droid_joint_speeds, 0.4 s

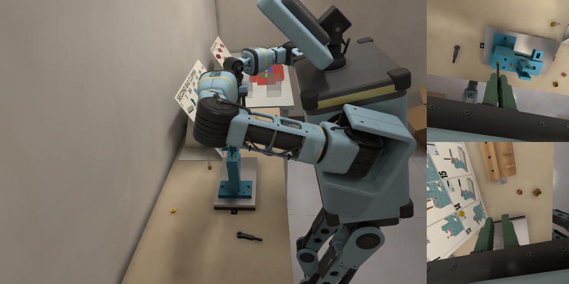R joints 98 80 -84 118 -90 92 -52, 367 -409 222, 0 0 -100, -100 0 0, 16. L joints 120 9 -94 102 -72 85 -91, 355 -37 293, -2 0 -100, -5 -100 0, 5. Torso joints 499. Base. Camera 216 900 851, 18 -84 -52, -98 -14 -11

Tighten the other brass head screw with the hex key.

[0.00, 0.00, 0.00, 0.00, 0.00, 0.00, 0.00, 0.86, 0.17, -0.01, -0.18, 0.02, 0.13, -0.19, 1.89, 1.00, 0.001, 0.000, 0.000, 0.000]
